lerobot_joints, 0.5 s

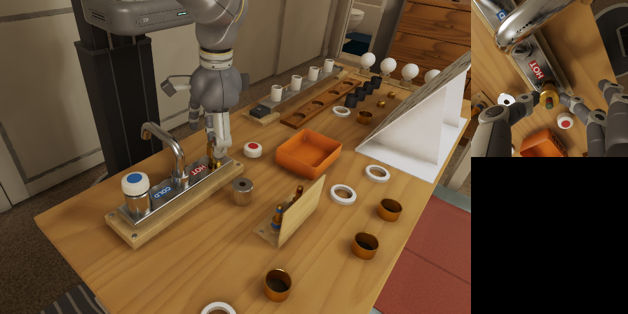R joints 63 60 61 109 -84 66 -136, 554 -147 84, 0 0 -100, -86 52 0, 30, tips 0 -28 175, 30 94 176, 0 25 178, -30 99 175. Torso joints 801. Base. Camera 955 -540 468, -53 61 -60, 73 68 4
{"j1.pos": 62.5, "j2.pos": 59.8, "j3.pos": 61.2, "j4.pos": 109.3, "j5.pos": -84.0, "j6.pos": 65.9, "j7.pos": -135.6, "grip.pos": 20, "thumb_x.pos": 0.0, "thumb_y.pos": -28.1, "thumb_z.pos": 175.3, "index_x.pos": 30.3, "index_y.pos": 94.3, "index_z.pos": 176.3, "middle_x.pos": 0.0, "middle_y.pos": 25.4, "middle_z.pos": 177.9, "ring_x.pos": -30.3, "ring_y.pos": 98.5, "ring_z.pos": 175.3, "t1.pos": 800.6, "forward.pos": 0.0, "left.pos": 0.0, "turn_left.pos": 0.0}

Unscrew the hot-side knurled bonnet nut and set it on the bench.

{"j1.pos": 64.2, "j2.pos": 61.6, "j3.pos": 64.0, "j4.pos": 109.6, "j5.pos": -87.0, "j6.pos": 68.3, "j7.pos": -172.1, "grip.pos": 10, "thumb_x.pos": 0.0, "thumb_y.pos": -8.5, "thumb_z.pos": 168.3, "index_x.pos": 30.3, "index_y.pos": 94.3, "index_z.pos": 176.7, "middle_x.pos": 0.0, "middle_y.pos": -4.6, "middle_z.pos": 165.9, "ring_x.pos": -30.3, "ring_y.pos": 98.7, "ring_z.pos": 175.2, "t1.pos": 800.2, "forward.pos": 0.0, "left.pos": 0.0, "turn_left.pos": 0.0}
